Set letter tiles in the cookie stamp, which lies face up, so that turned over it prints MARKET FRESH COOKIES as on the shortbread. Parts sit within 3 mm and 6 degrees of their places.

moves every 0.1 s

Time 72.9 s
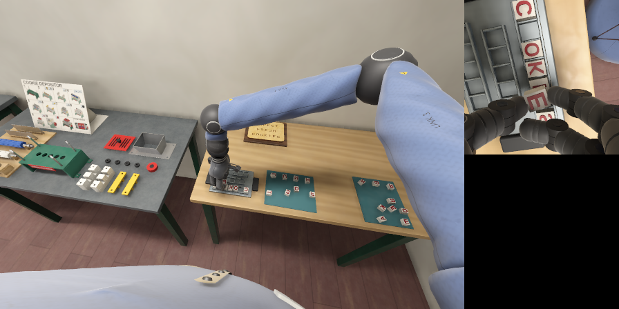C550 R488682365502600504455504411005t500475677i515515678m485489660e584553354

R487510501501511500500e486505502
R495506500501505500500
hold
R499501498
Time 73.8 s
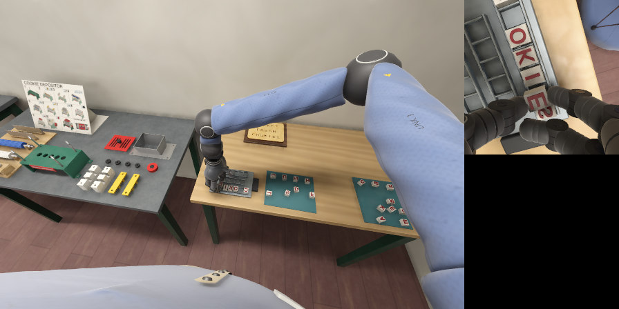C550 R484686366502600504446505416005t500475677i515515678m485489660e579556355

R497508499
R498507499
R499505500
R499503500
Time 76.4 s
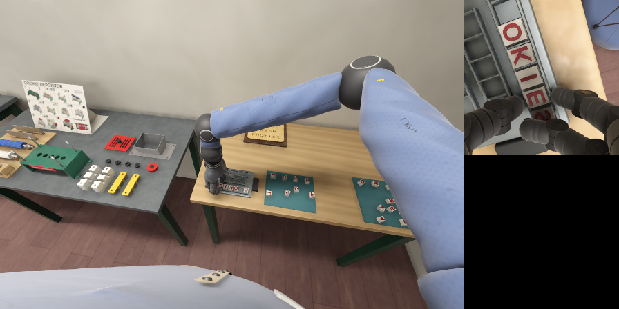C550 R484690366502600505446505416012t500470677i515519677m485489660e578559355

hold
Rt500498499
R499494499t500497500
R500487499t500497500
R504479498t500499501
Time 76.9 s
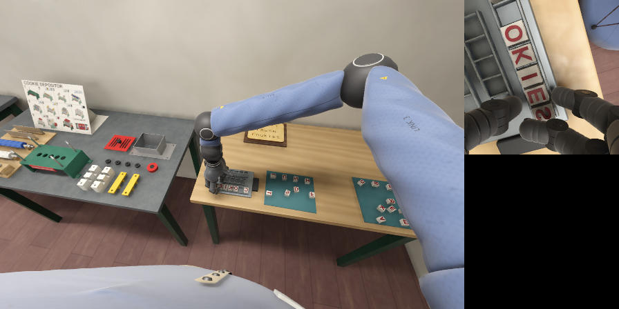C550 R484687366502600505446505416015t500467676i515519677m485489660e579557355

R511476497t500501501i500499501
R522477496t500502500
R535481494t500502500e537483492
R548487492499499501500e550486487
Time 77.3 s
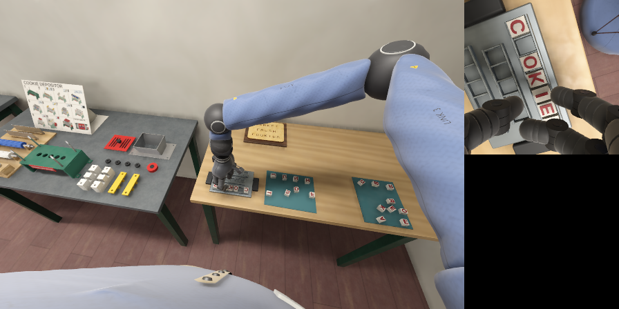C550 R495678364502600505447505416013t500469677i515519678m485489660e589550353

R558492491t500501500e559490482
R564497490499499500500e562493479
R564499489e560493476
R563498490499499500500
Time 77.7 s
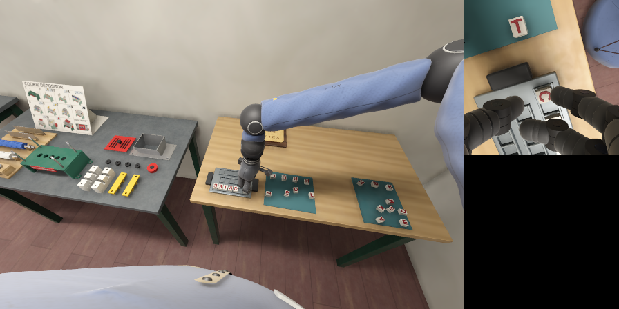C550 R521678360501600504448504415012t500469677i515518678m485489660e613546345

R563501489
R563498490499499500500
R563499490e555495463
R563499490499499499500e553493461
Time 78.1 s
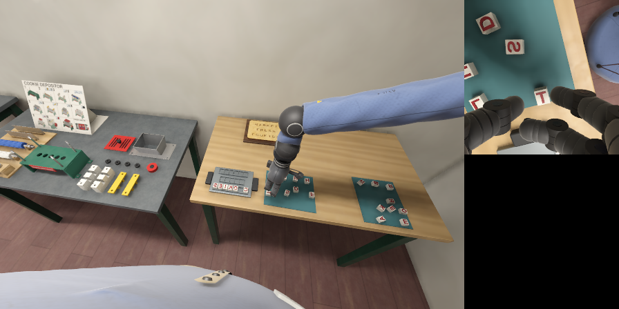C550 R548677356500600503449503414012t500470677i515518678m485489660e637544331

R563499490499499499500e550493459
R563499490499499500500e549495455
R563500489499499500500e548495452
R563498490e544495451
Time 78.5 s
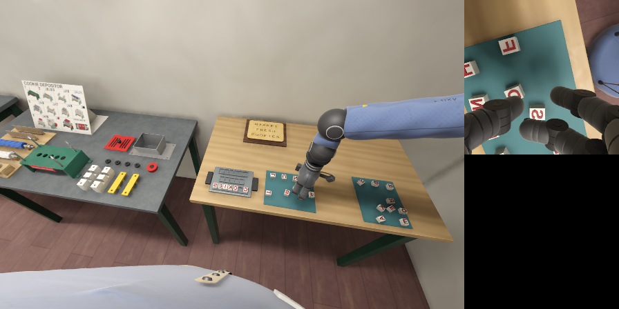C550 R575678352500600502450502413012t500470677i515518678m485489660e658541312

R563498490499499499500e542496450
R563499490e538497450
R563499490499499499500e534497450
R563499490e532498448
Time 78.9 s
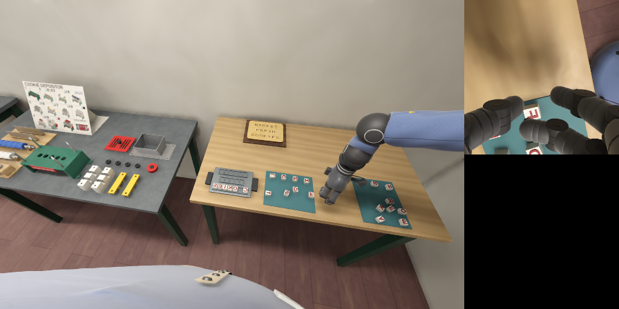C550 R602678348500600501452501412012t500470677i515518678m485489660e673540292

R562498490500499500500e527498450
R562498490e525500450
R562498491500499500500e525512447
R563499490e521516450
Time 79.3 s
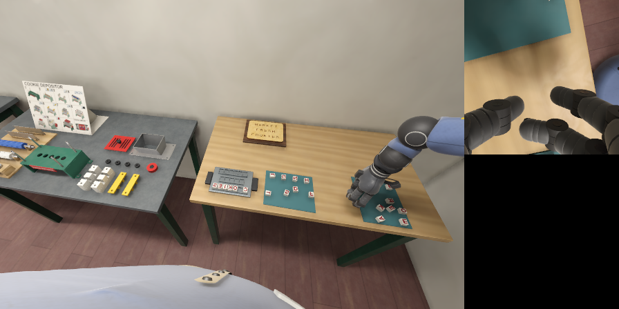C550 R628678344499600501453500412012t500470677i515518678m485489660e684540270

R564499489499499499500
R563499490
R563499490
R563501490499499499500e508500470
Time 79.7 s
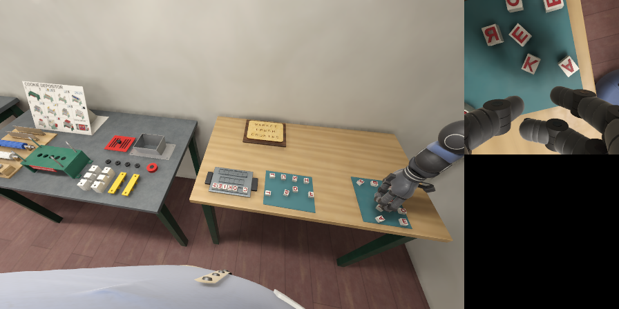C550 R655678340499600500454500411012t500470677i515518678m485489660e690543252

R562504490e506506475
R555508492500499500500e505515478
R546512492e504518482
R533514494
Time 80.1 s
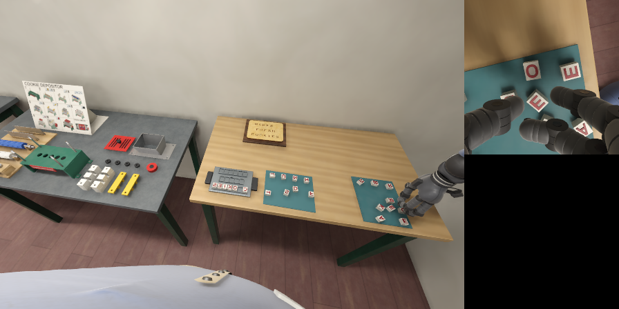C550 R678682337499600499455499411012t500470677i515518678m485489660e692546243

R520513497
R508509499
hold
R499498500
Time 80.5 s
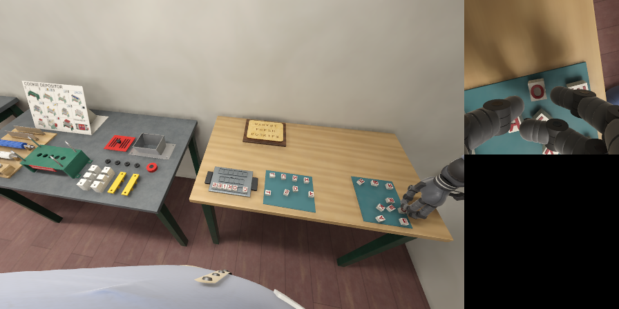C550 R682686336499600499455499411012t500470677i515518678m485489660e693548242

hold
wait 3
R498498500
hold
hold
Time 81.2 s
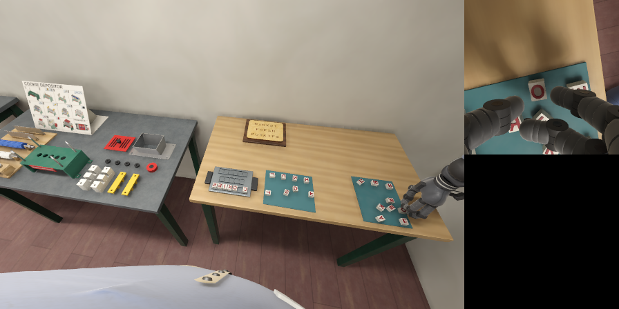C550 R682686336499600499455499411012t500470677i515518678m485489660e693548242

R499504500500505500500
R499511500500510500500
R499514500500509500500
R499512499
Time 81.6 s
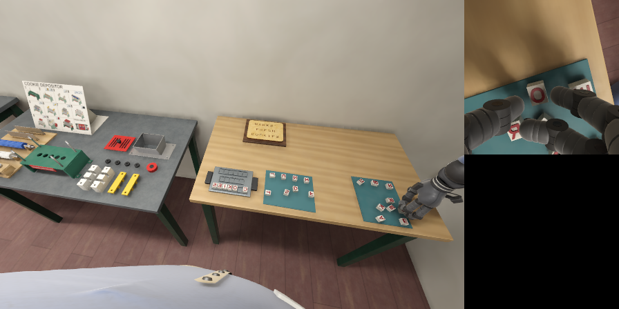C550 R682690337499600499446499416012t500470677i515518678m485489660e692551243

R499508499
R498505499
R498502499
Ri500501501
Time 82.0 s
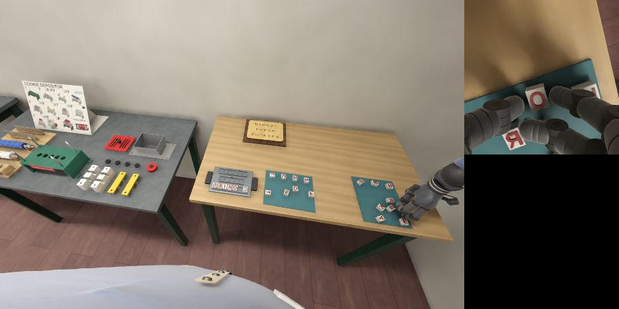C550 R682693337499600499446499416011t500470677i515517677m485489660e692552244

hold
Rt500501500
Rt500501499
Rt500502499
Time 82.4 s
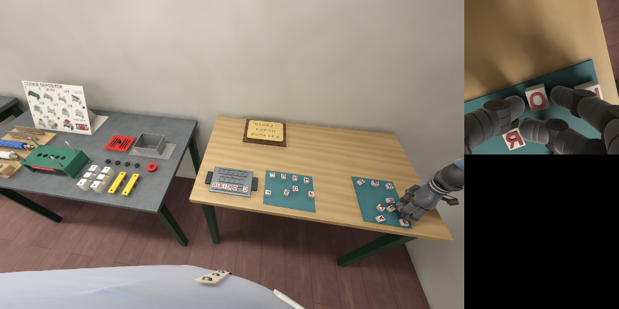C550 R682693336499600500446499416011t500470677i515519678m485489660e692552244

Rt500501499
Rt500502501i500497500
Ri500495499
Rt500502501
Rt500503500i500495498
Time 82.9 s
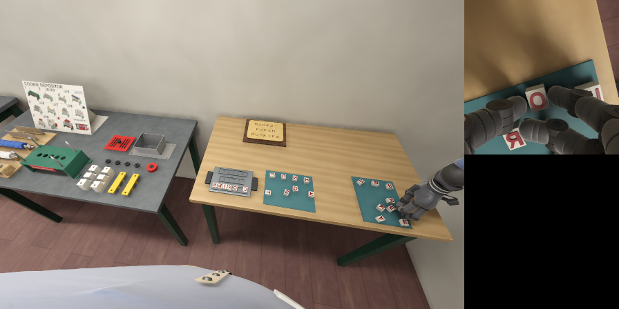C550 R682693336499600500446499416008t500472677i515516678m485489660e692552244

Rt500503500i500496499
Rt500504500i500496499
Rt500504500i500497499
Rt500505499i500496499
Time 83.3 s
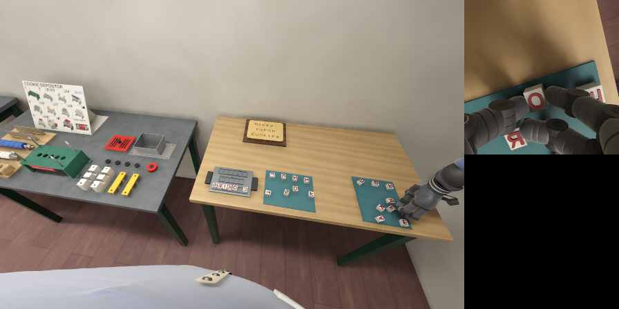C550 R682693337499600500446499416004t500475677i515512677m485489660e692552244

Ri500496498
hold
Rt500503499
hold
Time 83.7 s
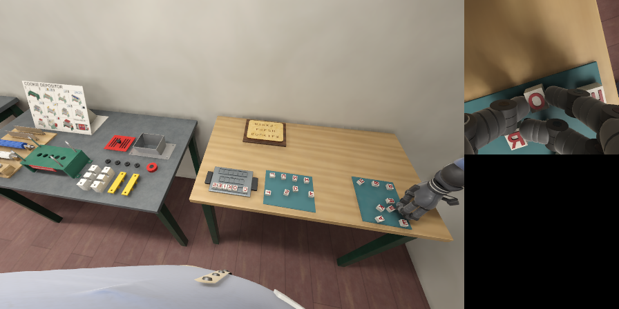C550 R682693336499600500446499416002t500476677i515512677m485489660e692552244

hold
hold
R499491499
R499484499500501500500
R499483500500505499500
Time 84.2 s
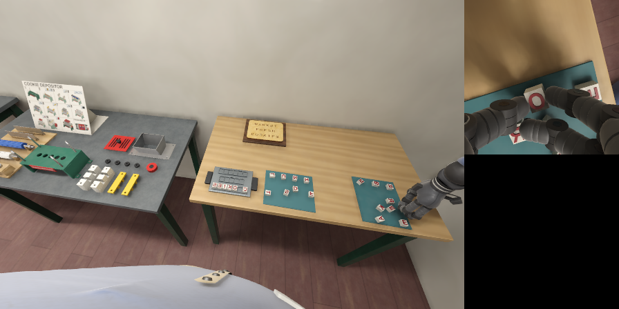C550 R682689336499600500445499417002t500476677i515512677m485489660e693551242

R499488501500510499500e501496501
R499492502501519499500e501499499
R499494502503527499500e502503493
R499497501503530499500e501508492
